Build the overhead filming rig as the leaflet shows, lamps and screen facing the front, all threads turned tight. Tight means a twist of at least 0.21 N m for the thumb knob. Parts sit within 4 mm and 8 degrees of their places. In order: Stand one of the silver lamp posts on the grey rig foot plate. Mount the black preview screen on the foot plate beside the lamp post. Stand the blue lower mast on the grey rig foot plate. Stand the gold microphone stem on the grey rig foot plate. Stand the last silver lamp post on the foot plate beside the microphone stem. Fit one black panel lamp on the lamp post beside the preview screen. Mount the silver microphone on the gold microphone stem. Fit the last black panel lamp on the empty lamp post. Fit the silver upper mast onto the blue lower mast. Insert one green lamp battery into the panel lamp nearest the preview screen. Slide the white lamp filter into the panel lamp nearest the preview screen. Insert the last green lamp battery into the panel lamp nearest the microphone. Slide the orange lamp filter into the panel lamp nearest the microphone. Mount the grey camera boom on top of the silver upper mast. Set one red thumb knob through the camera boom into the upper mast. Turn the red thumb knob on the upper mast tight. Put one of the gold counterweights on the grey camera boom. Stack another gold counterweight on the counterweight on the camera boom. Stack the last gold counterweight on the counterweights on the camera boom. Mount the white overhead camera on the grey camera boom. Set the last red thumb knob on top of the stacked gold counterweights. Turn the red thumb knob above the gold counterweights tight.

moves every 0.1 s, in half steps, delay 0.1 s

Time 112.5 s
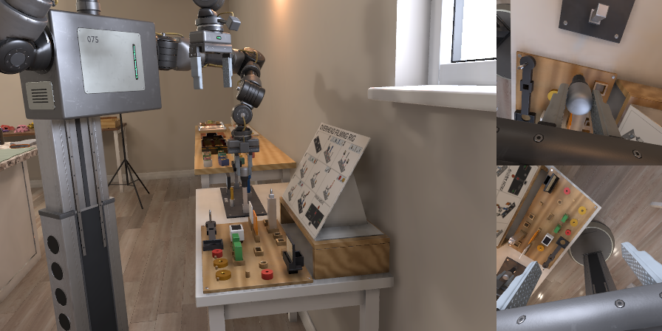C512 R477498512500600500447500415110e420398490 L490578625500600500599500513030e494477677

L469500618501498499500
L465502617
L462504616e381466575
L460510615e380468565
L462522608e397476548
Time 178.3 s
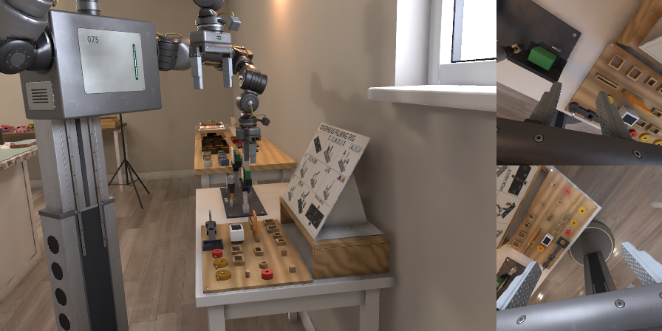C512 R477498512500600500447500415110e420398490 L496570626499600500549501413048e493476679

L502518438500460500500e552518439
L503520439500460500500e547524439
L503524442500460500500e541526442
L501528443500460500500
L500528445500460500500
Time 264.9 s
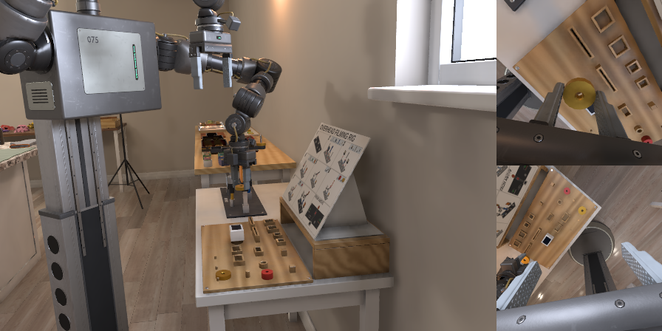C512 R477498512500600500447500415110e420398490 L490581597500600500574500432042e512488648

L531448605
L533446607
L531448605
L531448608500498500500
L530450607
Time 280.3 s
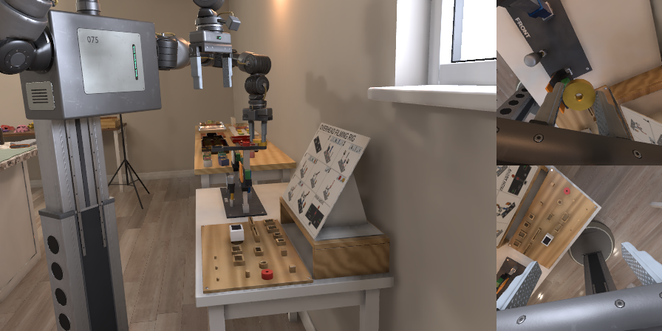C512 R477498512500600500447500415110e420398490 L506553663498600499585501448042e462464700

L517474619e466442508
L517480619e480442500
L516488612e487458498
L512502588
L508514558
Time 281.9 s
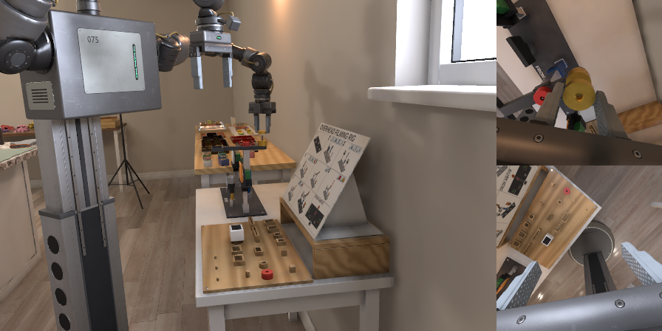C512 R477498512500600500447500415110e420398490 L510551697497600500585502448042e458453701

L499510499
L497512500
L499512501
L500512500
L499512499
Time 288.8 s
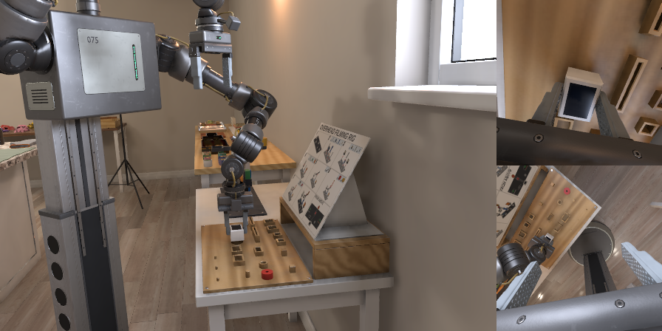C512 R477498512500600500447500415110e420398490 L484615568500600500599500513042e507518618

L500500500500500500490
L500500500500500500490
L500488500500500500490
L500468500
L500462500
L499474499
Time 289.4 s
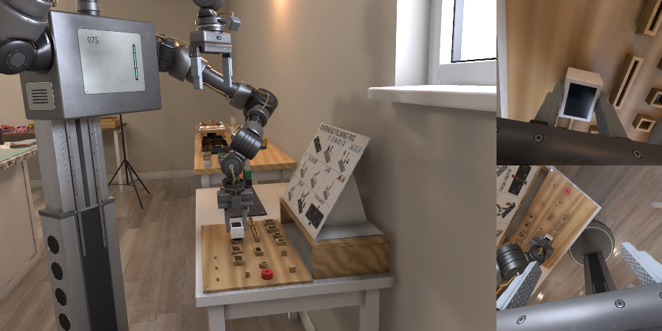C512 R477498512500600500447500415110e420398490 L484611568500600500599500513041e508516618

hold
hold
hold
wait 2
L508482520
L516462543
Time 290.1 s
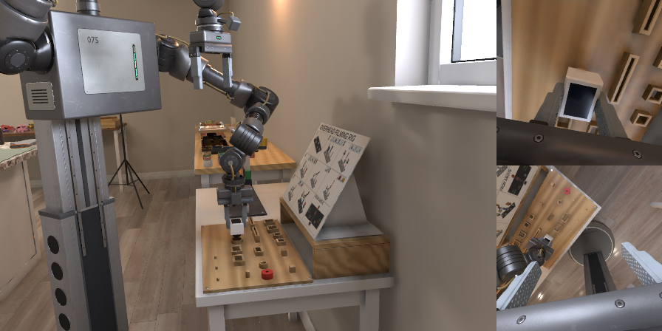C512 R477498512500600500447500415110e420398490 L484610568500600500599500513041e508515619

L525442567
L529434583
L534430591
L536430593
L536430593e490426603
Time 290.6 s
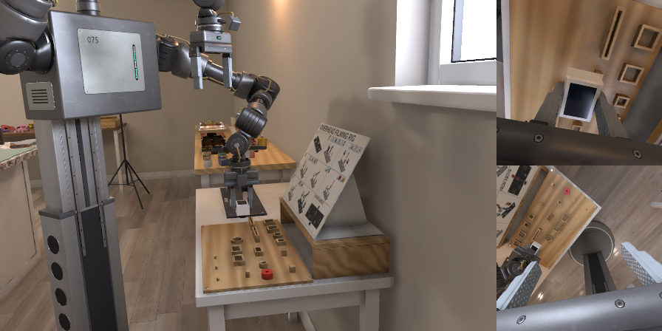C512 R477498512500600500447500415110e420398490 L490595586500600500599500514041e510502641

L533428596e482424606
L530430596e470426605
L524430598
L520430600
L512432599
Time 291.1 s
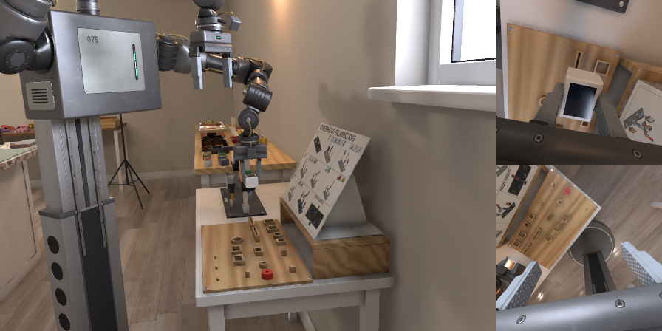C512 R477498512500600500447500415110e420398490 L498578609500600500599500513041e502484667

L505434601
L496436603501500501500
L485442606
L476448606
L463454607499500501500
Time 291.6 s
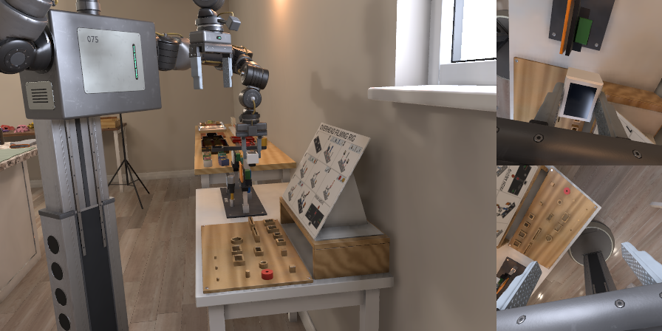C512 R477498512500600500447500415110e420398490 L497563634499600500599501513041e481470690

L455458606
L445466605
L439470602
L435476600501500501500
L431478599
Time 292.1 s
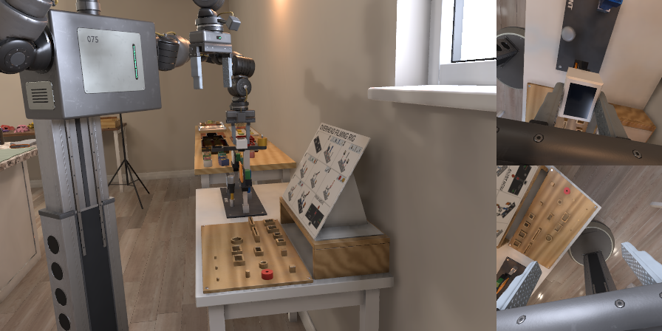C512 R477498512500600500447500415110e420398490 L485554660498600499599502513041e450457704

L430482600e369460517
L428486599e370468508
L430490594e381476500
L433496589e395480495
L449504568e428492494
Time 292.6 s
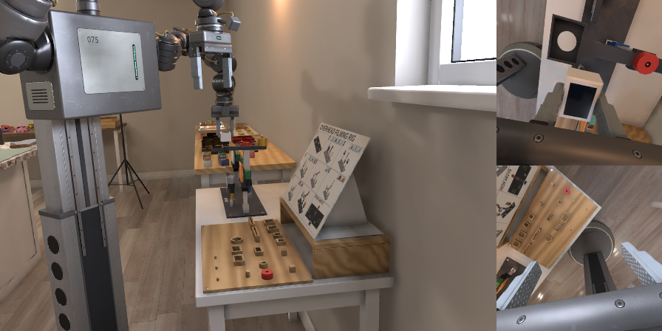C512 R477498512500600500447500415110e420398490 L468551683498600499599502513041e420450705

L465514547501502501500
L485512522
hold
L500500500
hold
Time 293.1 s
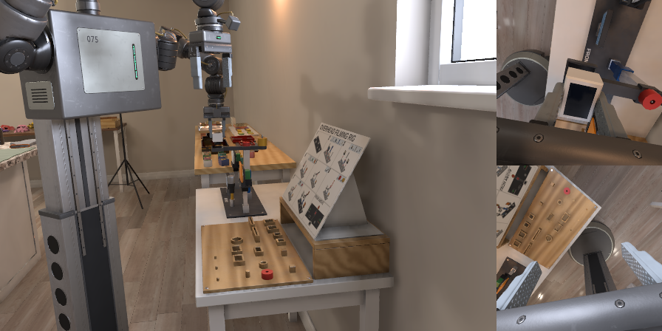C512 R477498512500600500447500415110e420398490 L462553692497600500599503513041e415450705

hold
hold
hold
L500502497
L499508496499500499500
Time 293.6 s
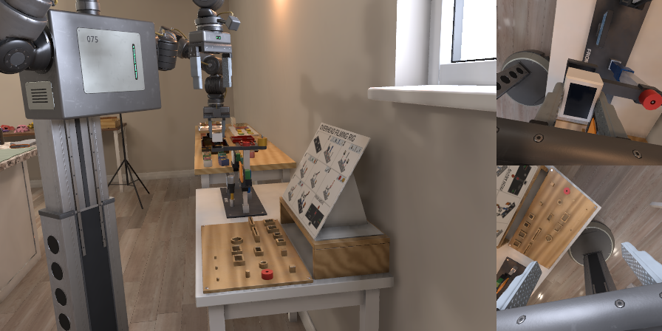C512 R477498512500600500447500415110e420398490 L461553692497600500599503513041e414450705

L499510496
L497510497
L499510499
L499512499
L500512500
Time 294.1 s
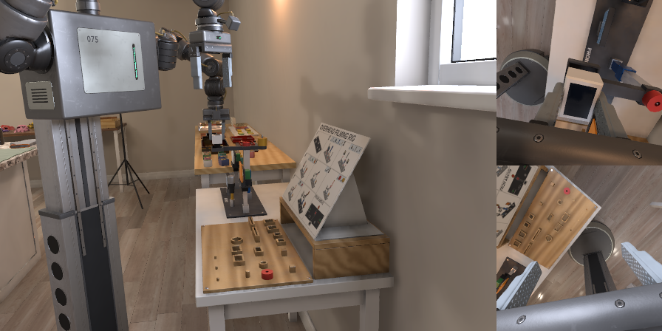C512 R477498512500600500447500415110e420398490 L461556691498600499599502512041e414452705

L500512500
L499510499
L499510499
L499510499
L499512499
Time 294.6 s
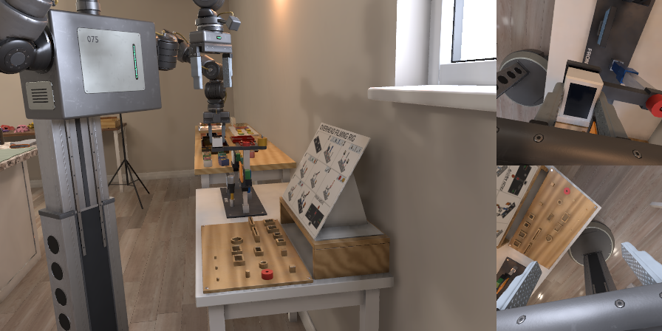C512 R477498512500600500447500415110e420398490 L461559691498600499599502513041e415454705

L500512500
L500512500
L500510500
L499506499
L499502499
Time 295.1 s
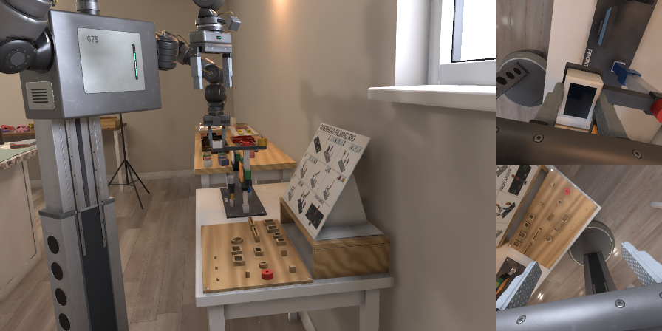C512 R477498512500600500447500415110e420398490 L461562691498600499599502512041e416455706

hold
hold
L500500500499500499513
hold
hold
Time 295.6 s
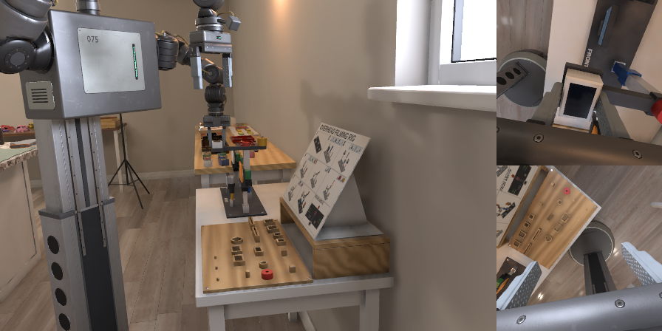C512 R477498512500600500447500415110e420398490 L461562691498600499599502512054e416456706

hold
hold
hold
L500496500
L500476500
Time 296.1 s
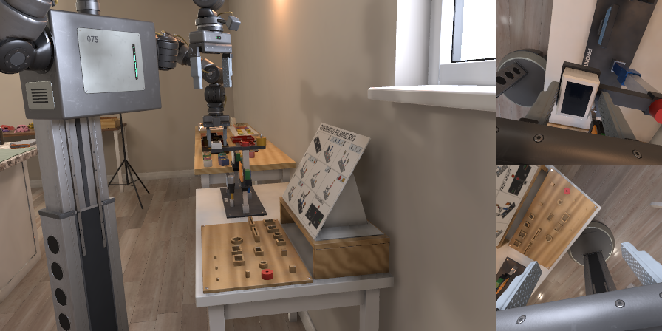C512 R477498512500600500447500415110e420398490 L461562691498600499599502512054e415456706

L500452497e486474494
L518446472
L541456442
L563482415500502500500
L572504407499504501500
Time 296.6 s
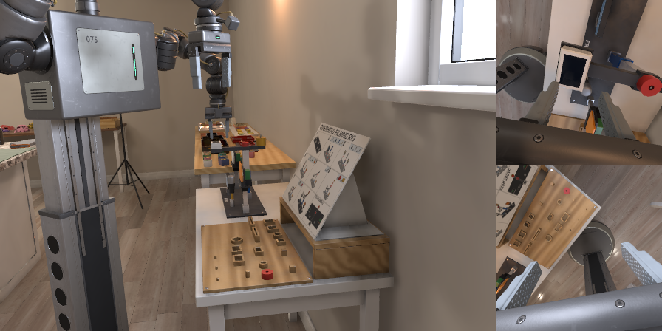C512 R477498512500600500447500415110e420398490 L467552682499600499599501512054e423451705

L575522401499504501500e629538499
L572528404500504500500e633548489
L568530403500504500500
L560530401500504500500
L554530394500504500500
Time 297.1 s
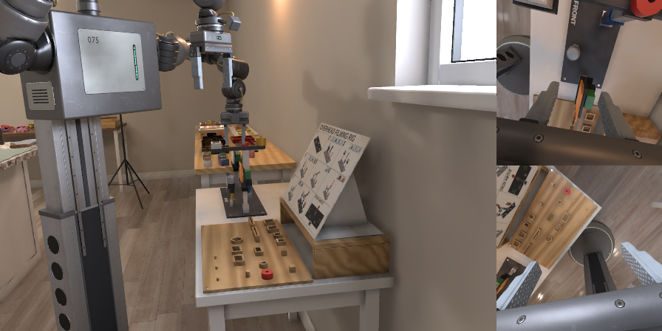C512 R477498512500600500447500415110e420398490 L485559659498600499600502509054e455461702

L549532392501506499500
L544534389
L538534389499506499500
L528534388
L523532385499506499500
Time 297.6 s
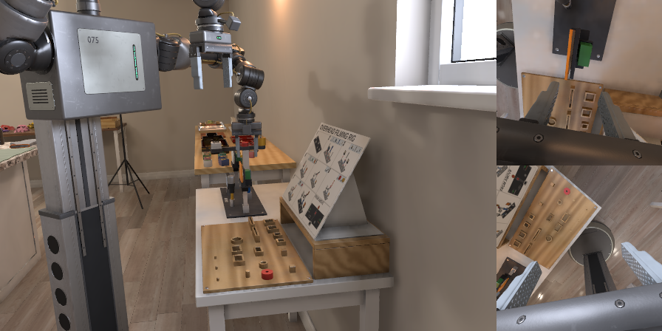C512 R477498512500600500447500415110e420398490 L495567632498600499600502505054e485473687

L516532383e599550398
L513532383500506500500e590546389
L507532383e582542383
L502534383500506500500e574536377
L502532383e564530373
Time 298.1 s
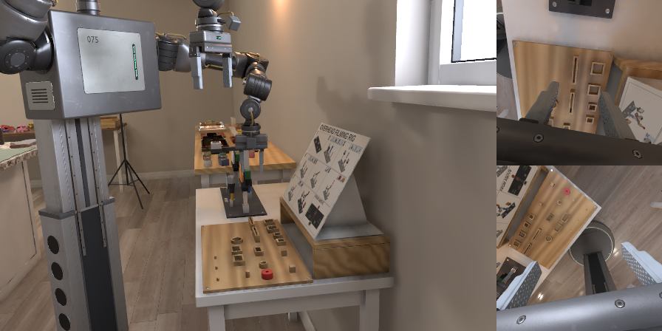C512 R477498512500600500447500415110e420398490 L498575604498600499600502501054e507485660

L502532383499506499500e557516368
L502532383499506499500e546516368
L503534384501506499500
L503534384501504499500
L504534383500504500500
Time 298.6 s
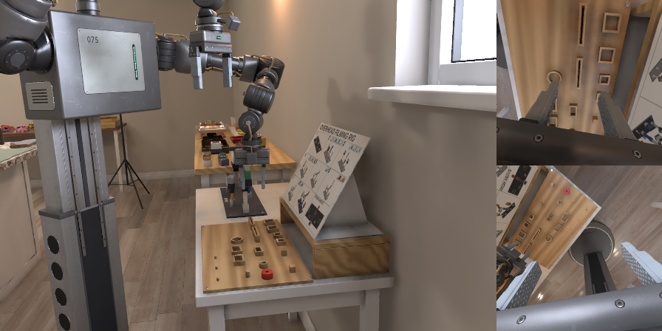C512 R477498512500600500447500415110e420398490 L499583575499600500600501496054e517490628

L506534384499506499500
L507534383499506499500
L509532384
L510532383500504500500e483520386
L511534384499504499500e476518388
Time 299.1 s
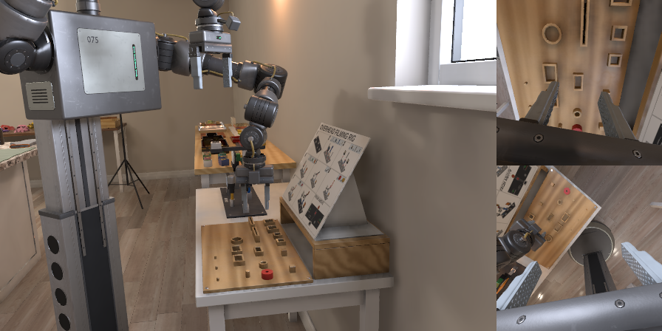C512 R477498512500600500447500415110e420398490 L501592547499600500600501493054e516497600

L511534381499506499500e469516386
L513534383
L513534383499504499500
L513534389
L511534393499504499500
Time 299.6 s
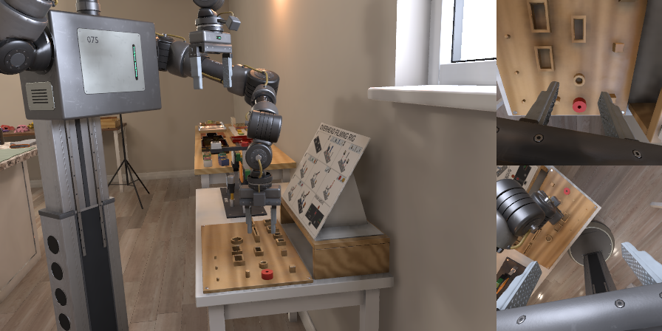C512 R477498512500600500447500415110e420398490 L504600519499600500599501489054e505502572

L511528413
L509522434
L507514463
hold
hold
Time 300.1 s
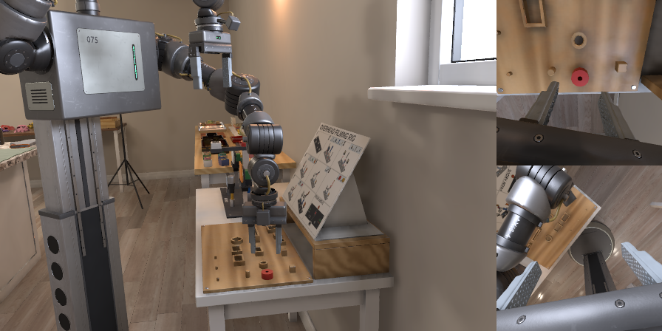C512 R477498512500600500447500415110e420398490 L506605504500600499599500488054e493505556

L501500501
hold
hold
R499502499 L499502499
R500514500e500514500 L500514500e499516499
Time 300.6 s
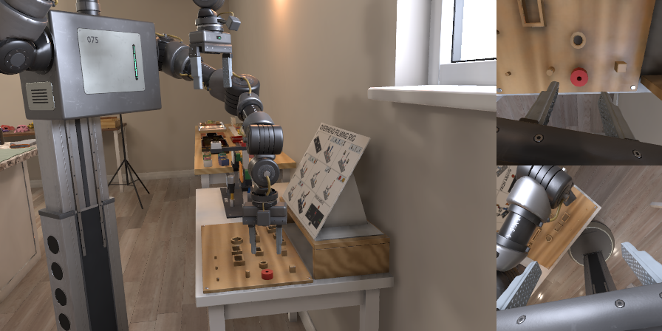C512 R477498512500600500447500415110e420398490 L506605504500600499599500488054e493505556

R500530500e500530500 L499530501e499532499
R500540500e499542501 L499540501e500544500
R500536500e499536501 L500536500e500536500
R500520500e499522501 Le503522500
L500506500
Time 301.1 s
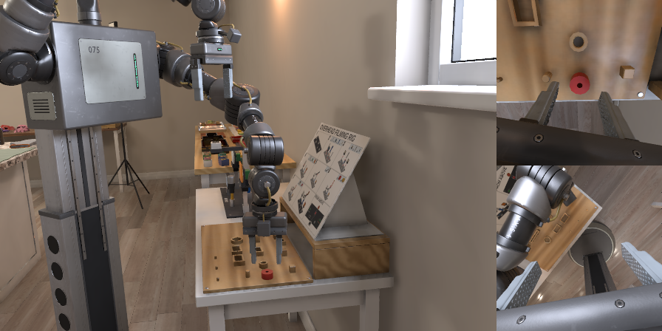C512 R477506512500600500447500415110e420406490 L506613505500600499599500488054e493513556

L500498500
hold
hold
hold
L500522500503502500500
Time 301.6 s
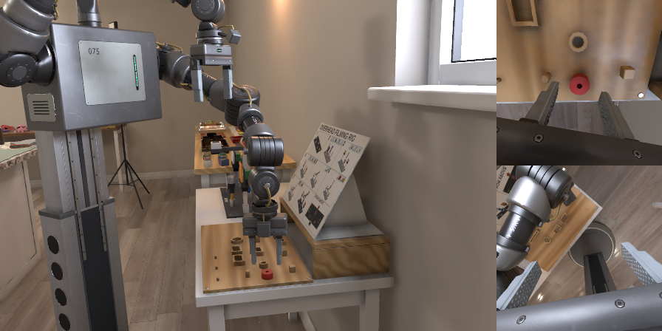C512 R477506512500600500447500415110e420406490 L506613505500600499599500488054e493513556

L500540500
L499548499
L501538499
L501524499
hold
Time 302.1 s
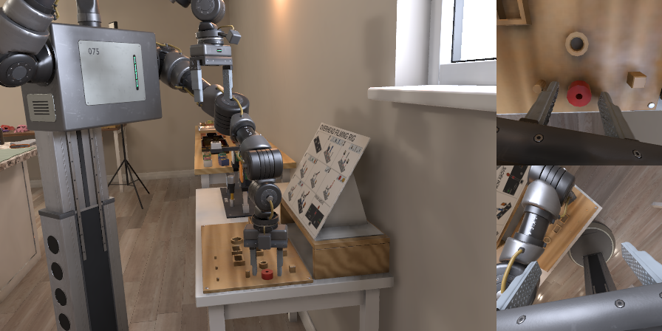C512 R477506512500600500447500415110e420406490 L506622505500600500599500487054e484518550

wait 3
L500500500500500500460
L500500500500500500460
L499500501500500500460
hold
hold
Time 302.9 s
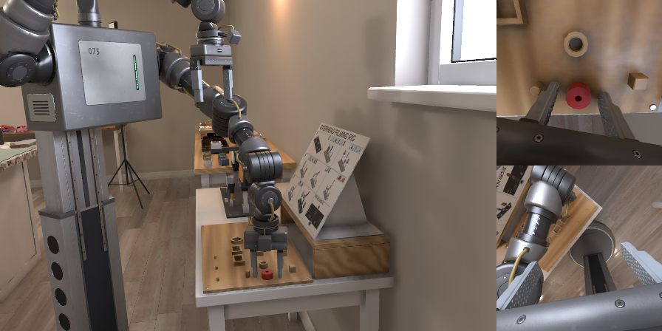C512 R477506512500600500447500415110e420406490 L506622505500600500599500487049e484519550

L500498500500500500460
L500500500500500500470
hold
L499500499
hold
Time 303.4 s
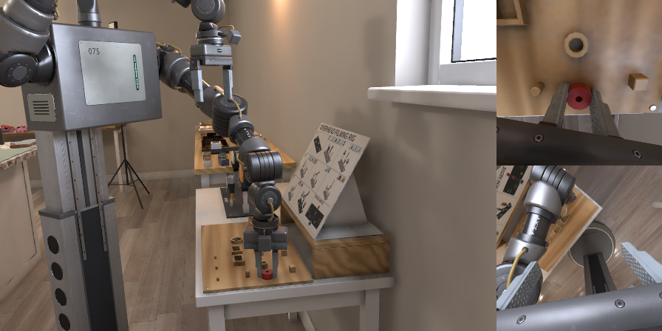C512 R477506512500600500447500415110e420406490 L506622505500600500599500487029e484519550

hold
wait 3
R500496500 L500494500
R500482500e500484500 L500482500e500482500
R500466500e500466500 L501466501e497466497
R499458501e501456499 L500458500e494456497
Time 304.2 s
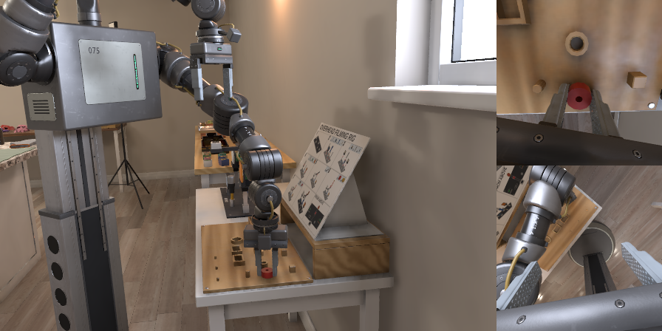C512 R477502512500600500447500415110e420403490 L506618504500600500599500487029e484515550

R497466500e501464499 L499466501e497464500
R499482501 L497480500e499480499
L500494500e500494500
hold
hold
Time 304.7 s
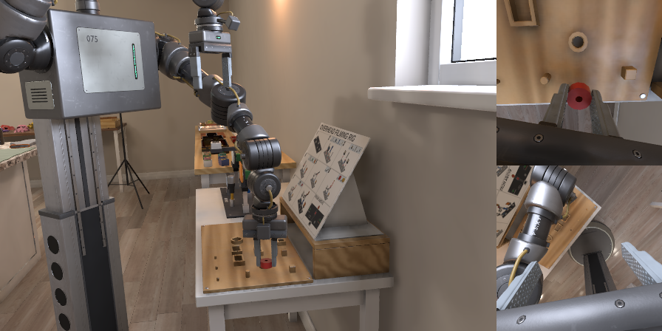C512 R477498512500600500447500415110e420398490 L506614504500600500599500487029e484511550

hold
hold
L499488525501494499500
L501476554501488499500
L504460585500480500500
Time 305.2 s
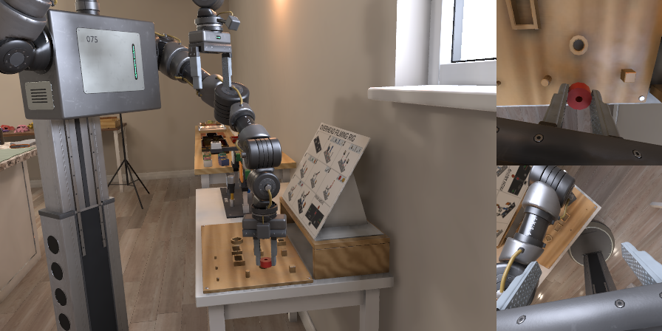C512 R477498511500600500447500415110e420398490 L506612508501600501600499491029e491509557

L502454603499474501500
L503450613499468501500
R497498500 L501450615499464501500e566482628
L499450615501462501500
L499452612501462501500
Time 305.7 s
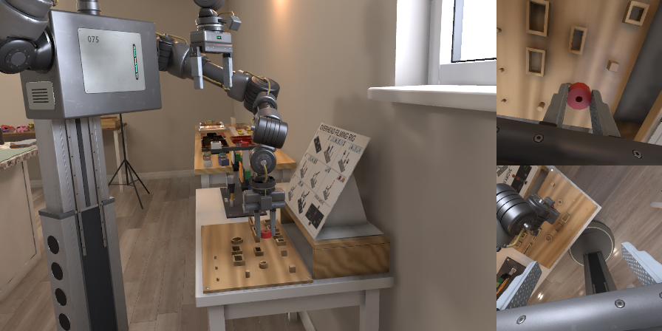C512 R477498512500600500447500415110e420398490 L506600535501600500599499517029e510505589

L500454613501460501500e537462611
L501454615501460501500e531454608
L501452615501458501500e526448605
L499454615501458501500e517450605
L499454609501458501500e509454608
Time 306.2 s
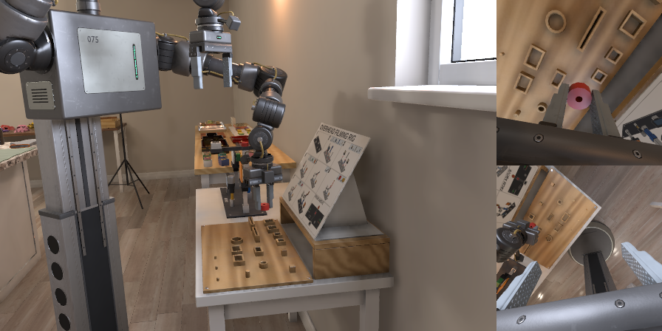C512 R477498512500600500447500415110e420398490 L507589562501600500587499549029e517495615

L497454607501458501500e499462609
L497454605501458501500e492464607
L499456603500458500500
L499456603500458500500
L499456603500458500500
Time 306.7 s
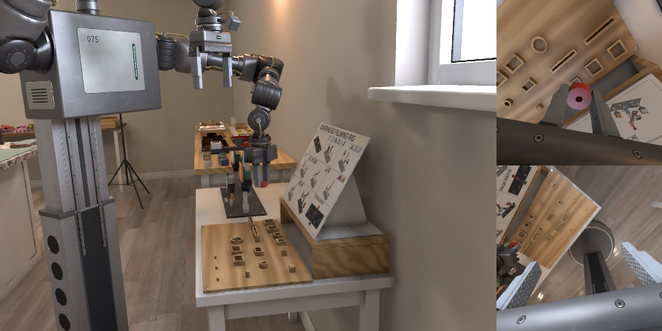C512 R477498512500600500447500415110e420398490 L506578587500600500565500576029e514486642

L497456602500460500500
L499456600500460500500
L499456600501458501500
L499456600501458501500
L497456602500458500500
